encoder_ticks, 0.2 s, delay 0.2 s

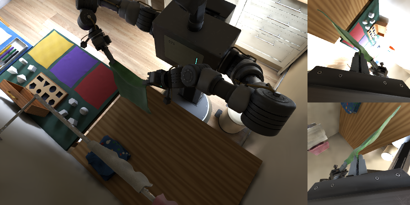R joints 129 81 -90 140 -53 35 33, 358 -256 1204, 23 72 -65, -47 -50 -72, 3. L joints 134 23 -100 138 -32 -7 71, 360 -48 1204, 22 -73 -65, 46 -51 73, 3. Torso joints 737. Base. Camera 618 267 1949, -25 -28 -93, -60 79 -8
3521,2970,1025,3642,1449,2447,2427,3,3568,2305,914,3617,1689,1969,2855,3,737,0,0,2048

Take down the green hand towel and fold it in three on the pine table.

3521,2970,1025,3642,1449,2447,2428,0,3568,2305,913,3617,1688,1970,2855,2,737,0,0,2048
